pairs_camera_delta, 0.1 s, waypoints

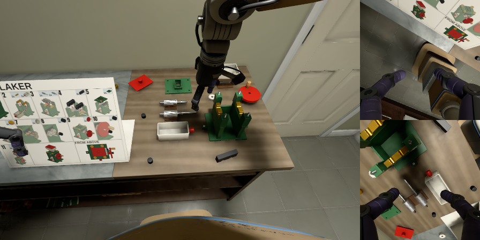R 74 -68 516, -2 51 86, -56 70 -43, 66, tips 0 -42 146, 0 41 146. L -366 81 340, 0 60 80, 82 -46 34, 45, tips 0 31 146, 0 -31 146. Base. Camera 576, 0 -60 -80

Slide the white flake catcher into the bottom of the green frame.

R: position x=-3 y=+0 z=-1 rotation rx=+0.2 ry=+0.0 rz=+0.1 grip=+1 thumb thumb_x=+0 thumb_y=+0 thumb_z=+0 index index_x=+0 index_y=+1 index_z=+0 | L: position x=-4 y=+1 z=+0 rotation rx=+0.3 ry=+0.1 rz=+0.1 grip=+1 thumb thumb_x=+0 thumb_y=+1 thumb_z=+0 index index_x=+0 index_y=+0 index_z=+0 | base forward=+22 left=+65 turn_left=+5.2
